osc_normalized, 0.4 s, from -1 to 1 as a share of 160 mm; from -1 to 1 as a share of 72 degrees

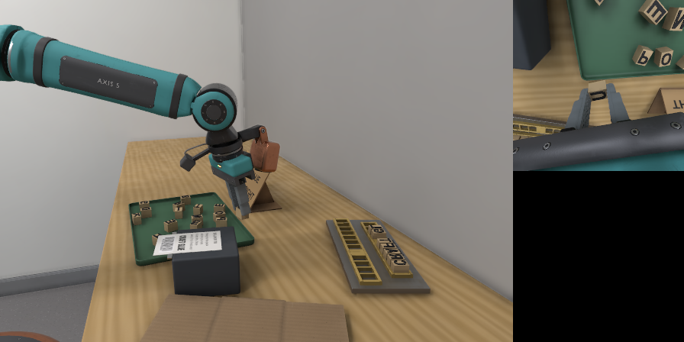R 678 -243 902, 22 1 -98, -7 100 0, 25. Base. Camera 376 -931 1191, 43 86 -27, 89 -45 -2

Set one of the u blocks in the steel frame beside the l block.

[0.608, -0.286, -0.003, 0.002, 0.003, 0.294, 1.00, 0.000, 0.000, 0.000]
